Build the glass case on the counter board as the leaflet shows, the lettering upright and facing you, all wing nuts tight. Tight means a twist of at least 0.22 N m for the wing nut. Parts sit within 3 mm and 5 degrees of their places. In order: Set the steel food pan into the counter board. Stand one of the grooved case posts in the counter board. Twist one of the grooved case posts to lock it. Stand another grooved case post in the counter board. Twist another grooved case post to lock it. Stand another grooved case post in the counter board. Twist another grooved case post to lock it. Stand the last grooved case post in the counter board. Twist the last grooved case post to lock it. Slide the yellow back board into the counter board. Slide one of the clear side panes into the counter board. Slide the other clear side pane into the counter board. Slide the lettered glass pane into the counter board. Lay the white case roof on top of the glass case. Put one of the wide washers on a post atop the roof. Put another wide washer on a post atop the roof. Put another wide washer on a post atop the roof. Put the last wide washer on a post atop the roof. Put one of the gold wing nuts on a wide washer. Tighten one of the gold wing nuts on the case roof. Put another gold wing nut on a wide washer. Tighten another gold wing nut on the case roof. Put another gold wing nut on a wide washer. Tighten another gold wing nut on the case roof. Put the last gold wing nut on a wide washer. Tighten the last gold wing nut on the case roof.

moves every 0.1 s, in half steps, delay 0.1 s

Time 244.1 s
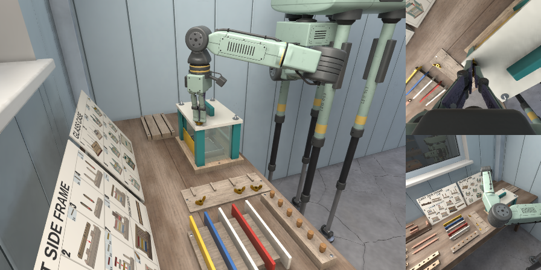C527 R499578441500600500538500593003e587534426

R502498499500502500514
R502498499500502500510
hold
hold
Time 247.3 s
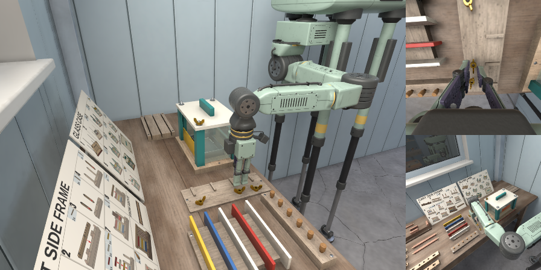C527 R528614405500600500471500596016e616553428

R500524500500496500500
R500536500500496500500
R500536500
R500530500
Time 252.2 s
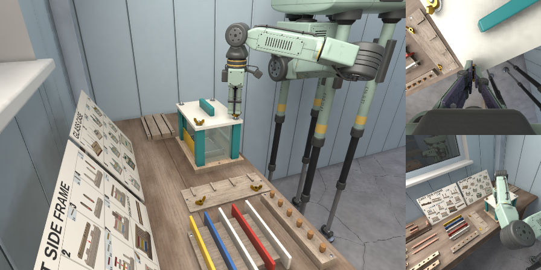C527 R529577454500600500513500599003e614533430

hold
R500502500
R500506500500508500500
R501504502500550500500e502492503
R502502503500594500500e498500501
R503500505500618500500e499494503
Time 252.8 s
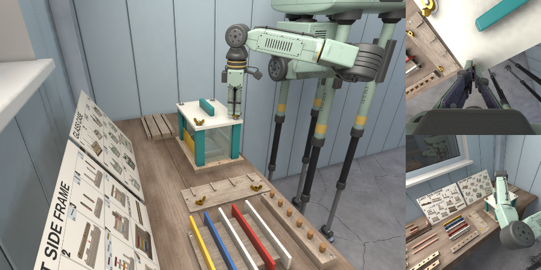C527 R529577454500600500526500596003e615533430

R503500505500622500500e500502500
R505500504500622500500e504496502
R504500502500616500500e503500501
R503500501500574500500e501498502
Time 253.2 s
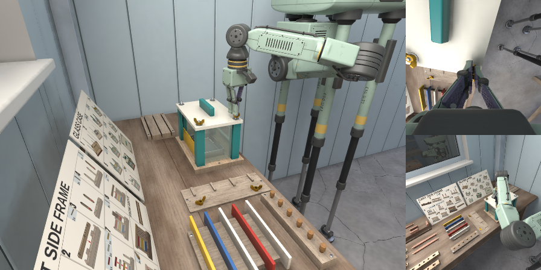C527 R530578456500600500590500543003e615533431

R500500500500530500531
hold
hold
hold
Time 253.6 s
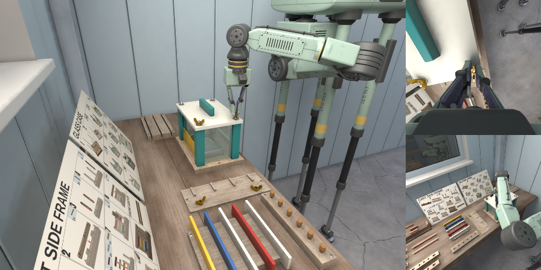C527 R530578456500600500599500510012e615533431

hold
hold
hold
hold
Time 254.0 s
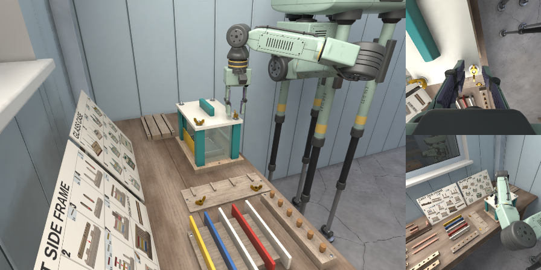C527 R530578456500600500599500510037e615533431

R494498478
R489494458500498500500
R480496454500486500500e493492500
R474498467500474500500
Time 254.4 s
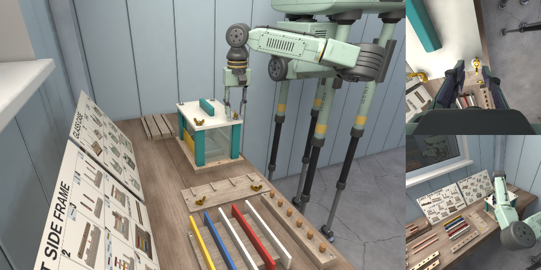C527 R529577451500600500599500511037e615533430

R467500480498468501500
R466500490498468501500
R469500506498466501500
R480500521500468500500
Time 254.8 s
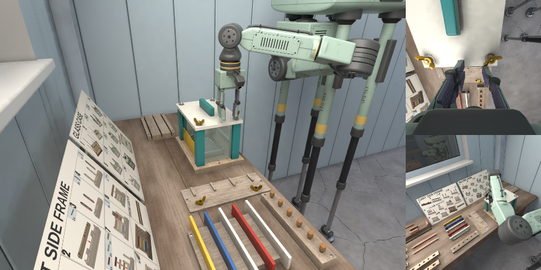C527 R522577446500600500594500534037e610530430

R485500530500466500500e483478503
R489500529500468500500e490474506
R503500529500468500500
R521500527500466500500
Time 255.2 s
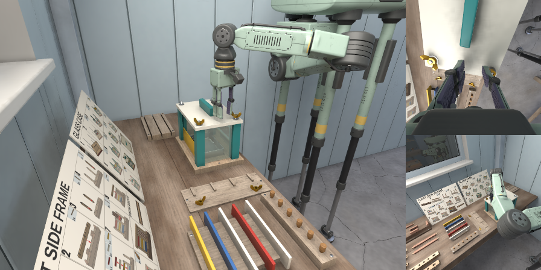C527 R519577451500600500585500553037e606526430

R533500520501468502500
R538500513501468502500
R540500497500468500500e547488517
R539500484502468499500e543488519
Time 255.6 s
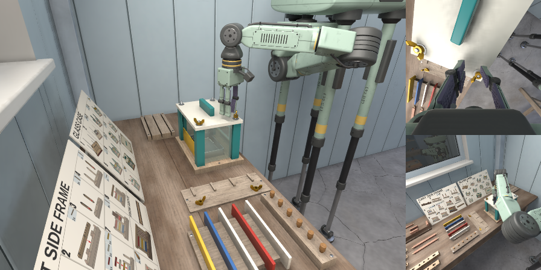C527 R526577456499600500568501574036e612523433

R538500473502468499500
R536500470499466498500
R524498465499466498500
R507498461500468500500
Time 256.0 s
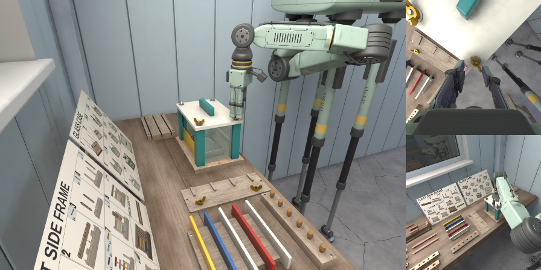C527 R533577450500600500548500588037e622522436

R493500460500468500500
R486500464499468498500e487502494
R476500479499468498500e475512485
R471502494500468500500e469506486
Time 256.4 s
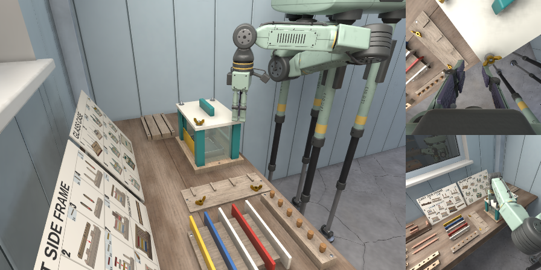C527 R532577443500600500526500597037e622522437

R468500505498468501500
R468500509498466501500
R477500520500466500500e477498492
R490500531500468500500e485514490
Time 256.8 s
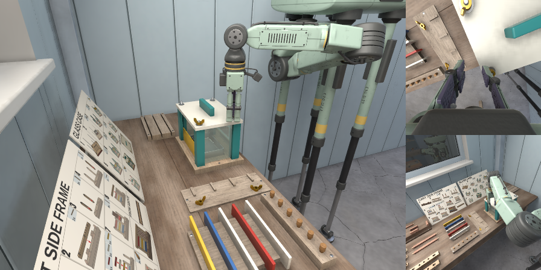C527 R526577443500600500505500600037e616521435

R502500538501468502500e498508497
R511500540501468502500
R525500532500468500500
R536500523500468500500e533506509
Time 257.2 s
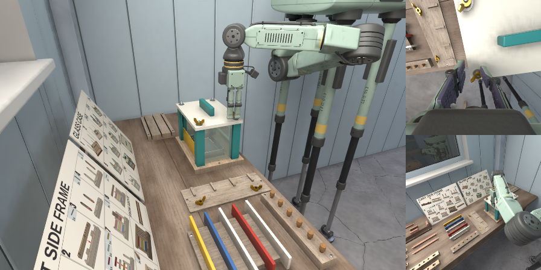C527 R527577451500600500479500598036e615521434

R541500515500468500500e537524504
R544502512502468499500e539520507
R541500499502468499500
R535500484502470499500
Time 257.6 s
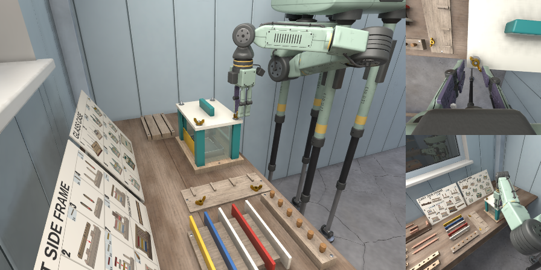C527 R535577454500600500456500590037e622524436

R521500485500480500500
hold
hold
hold
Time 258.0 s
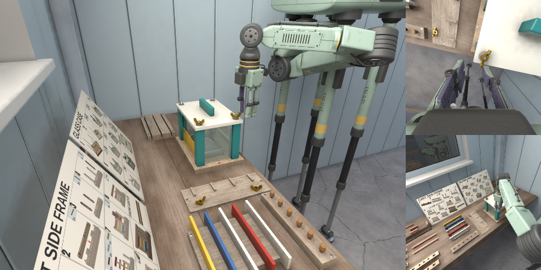C527 R539577452500600500446500584037e628524439

R507500484500488500500
R512500472500474500500
R502500468500466500500
R488500475500466500500e490480503
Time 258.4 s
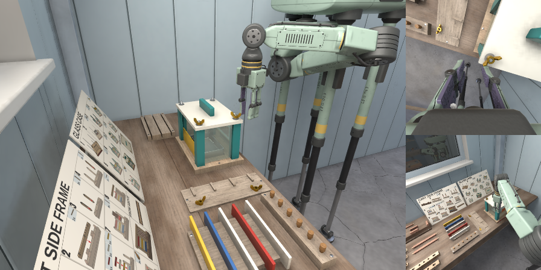C527 R540577449500600500436500577037e630524440

R479500475499468498500e481478499
R476500479499468498500e475498489
R471500494500468500500e470514480
R469500511498466501500e469504483
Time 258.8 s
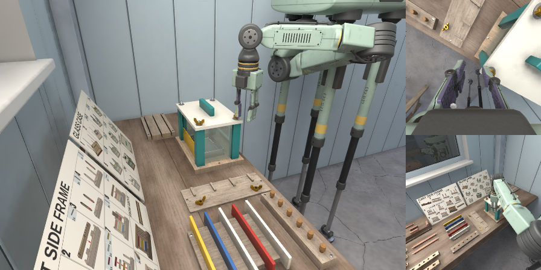C527 R537577445501600500422500562037e626521439

R469500523498466501500
R474500531498466501500e472494491
R488500539501468502500e482510489
R504500542501468502500e498506497
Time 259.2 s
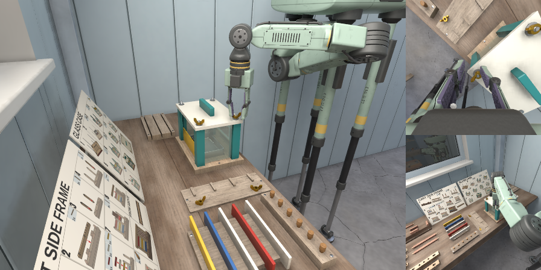C527 R530577449501600499408501539036e620521436

R512500544500468500500e505492504
R516500544500468500500e506500503
R525500534500468500500e516516500
R534502519502468499500e531516505
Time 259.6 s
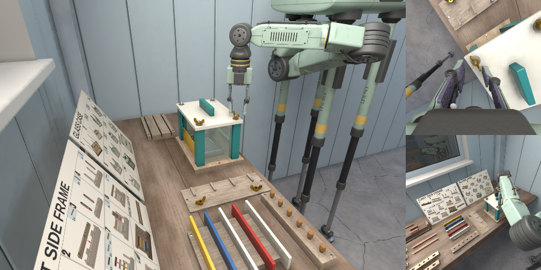C527 R533577458500600499401500516037e620521436

R538502506502468499500
R537500497502468499500
R527500487500468500500
R515500475500468500500
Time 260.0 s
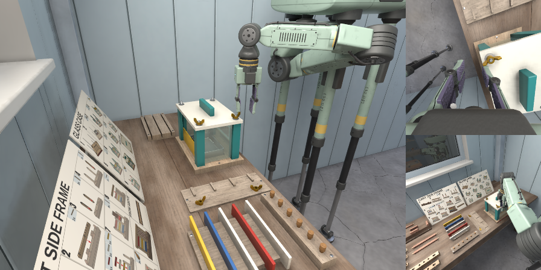C527 R540577459500600500400500492037e627523439

R507500468500466500500
R501500467500466500500
R488500472500468500500e491498496
R475500480499468498500e473508481
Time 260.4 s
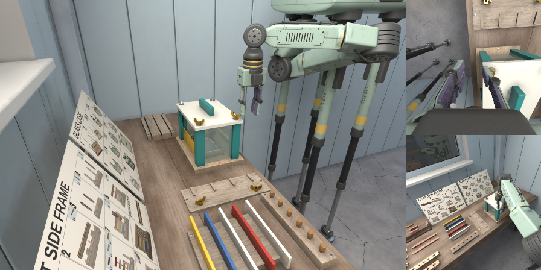C527 R542577453500600500405500469037e631522441

R463500489499466498500e462502478
R459500496498468501500e460486486
R461500513498468501500e461476493
R469500527498468501500e462490490
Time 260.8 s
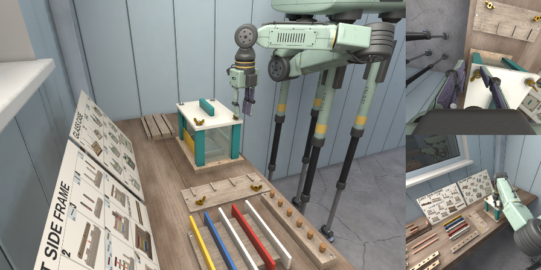C527 R534577451500600500415500447036e624521438

R476500535501466502500e469506486
R482500533501470502500e476502491
R497500523500482500500e492496498
R506500510
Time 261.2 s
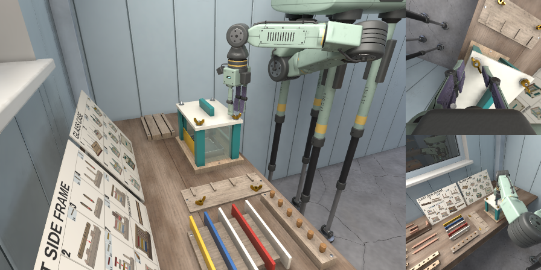C527 R530577458500600500429500430037e618520436

R502502492
R494504478
R491504480
hold
